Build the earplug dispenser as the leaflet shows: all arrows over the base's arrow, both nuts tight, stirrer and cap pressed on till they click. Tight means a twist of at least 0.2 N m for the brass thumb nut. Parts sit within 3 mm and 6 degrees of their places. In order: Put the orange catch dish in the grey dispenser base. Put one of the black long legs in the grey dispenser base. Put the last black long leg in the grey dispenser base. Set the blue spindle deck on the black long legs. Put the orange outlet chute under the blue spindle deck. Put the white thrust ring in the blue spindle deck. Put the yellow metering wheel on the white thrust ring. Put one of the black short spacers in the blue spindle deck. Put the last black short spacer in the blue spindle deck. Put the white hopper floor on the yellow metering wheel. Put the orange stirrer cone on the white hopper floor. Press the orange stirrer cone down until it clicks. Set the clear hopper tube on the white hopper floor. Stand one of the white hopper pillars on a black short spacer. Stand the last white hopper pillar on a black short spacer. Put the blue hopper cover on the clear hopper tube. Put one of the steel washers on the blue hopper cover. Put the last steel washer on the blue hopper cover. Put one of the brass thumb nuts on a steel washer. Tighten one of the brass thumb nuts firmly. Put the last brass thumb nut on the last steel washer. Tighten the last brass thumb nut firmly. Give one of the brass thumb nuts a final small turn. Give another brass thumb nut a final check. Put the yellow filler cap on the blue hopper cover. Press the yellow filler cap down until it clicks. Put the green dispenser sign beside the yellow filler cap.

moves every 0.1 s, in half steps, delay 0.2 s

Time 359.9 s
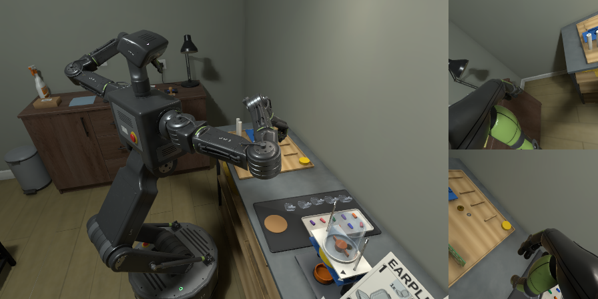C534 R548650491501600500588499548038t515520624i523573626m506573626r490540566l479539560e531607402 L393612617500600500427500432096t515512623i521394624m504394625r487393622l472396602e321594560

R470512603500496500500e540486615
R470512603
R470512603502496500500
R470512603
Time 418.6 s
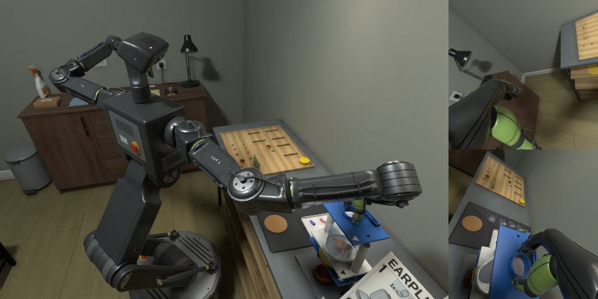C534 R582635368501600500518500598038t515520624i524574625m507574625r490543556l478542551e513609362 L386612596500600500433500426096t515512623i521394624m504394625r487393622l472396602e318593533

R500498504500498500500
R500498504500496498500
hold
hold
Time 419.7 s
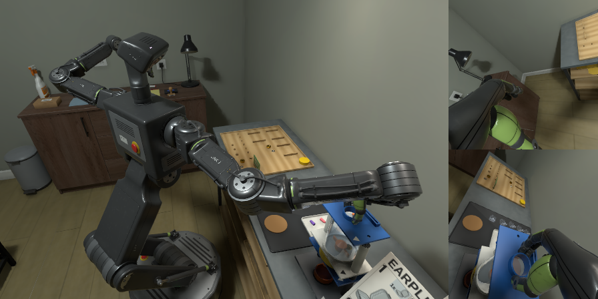C534 R582636368502600500516500599038t515520624i524574625m507574625r490543556l478542551e513609362 L386612597500600500433500426096t515512623i521394624m504394625r487393622l472396602e318593533

R500504504
R500504504
R500502504
R500500502
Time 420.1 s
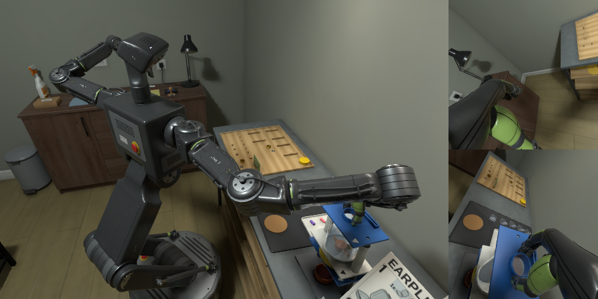C534 R582638368502600500516500599038t515520624i524574625m507574625r490543556l478542551e513610362 L386612596500600500433500426096t515512623i521394624m504394625r487393622l472396602e318593533

hold
Rt503520496m499490497
hold
hold
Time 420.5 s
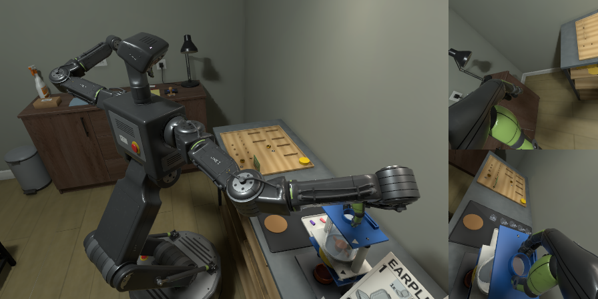C534 R582638368502600500516500599038t515520624i524574625m507574625r490543556l478542551e513610362 L386612597500600500433500426096t515512623i521394624m504394625r487393622l472396602e319593533

hold
R500502502
R500504502
R498506502
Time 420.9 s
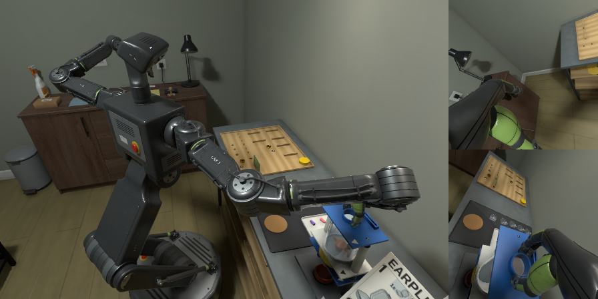C534 R582639368502600500516500599038t516520624i524574625m506574625r490543556l478542551e513610362 L386612597500600500433500426096t515512623i521394624m504394625r487393622l472396602e318593533

R498506504
R500506504
R500506504
R500508502
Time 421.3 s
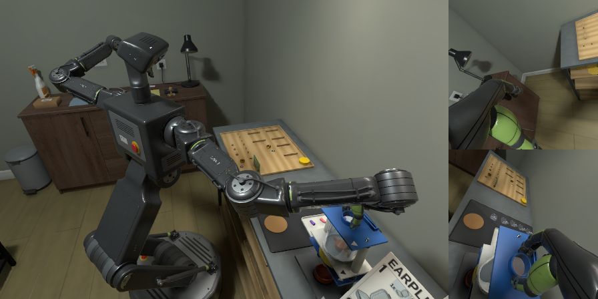C534 R582640368502600500516500599038t515520624i524574625m506574625r490543556l478542551e512610361 L386612596500600500433500426096t515512623i521394624m504394625r487393622l472396602e318593533

R500506502
R500502504
hold
hold
